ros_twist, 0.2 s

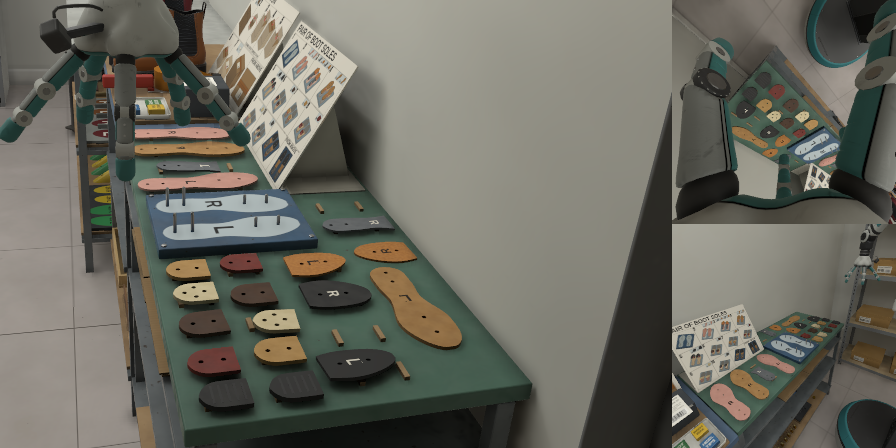R 467 -191 355, 0 0 -100, 0 100 0, 158, tips 0 -90 147, 113 -37 129, 53 73 147, -53 73 147, -113 -37 129. Base. Camera 517 -1006 641, 19 89 -42, 98 -17 8

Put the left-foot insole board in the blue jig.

twist: {linear: {x: -0.001, y: 0.002, z: -0.046}, angular: {x: 0.00, y: 0.00, z: 0.00}}
gripper: {position: 0.158}
thumb: {thumb_x: 0.000, thumb_y: 0.000, thumb_z: 0.000}
index: {index_x: 0.000, index_y: 0.000, index_z: 0.000}
middle: {middle_x: 0.000, middle_y: 0.000, middle_z: 0.000}
ring: {ring_x: 0.000, ring_y: 0.000, ring_z: 0.000}
little: {little_x: 0.000, little_y: 0.000, little_z: 0.000}
cmd_vel: {linear: {x: 0.000, y: 0.000}, angular: {z: 0.00}}
